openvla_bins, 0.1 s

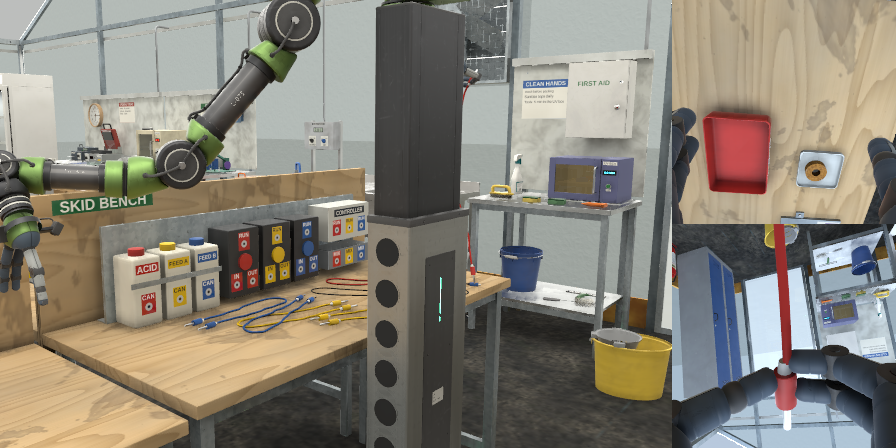R 457 -471 2141, 68 37 63, -62 -17 77, 7, tips 0 -12 126, 12 11 130, -12 13 130. L -605 130 1240, 0 99 16, 75 10 -65, 126, tips 0 75 145, 12 -74 147, -12 -74 147. Base. Camera 546, 0 -99 -16

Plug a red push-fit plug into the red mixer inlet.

113 139 134 132 128 129 0 128 128 128 128 128 128 128 128 128 128 128 128 128 128 128 255 128 128 128 128 128 128 128 128 128 128 128 128
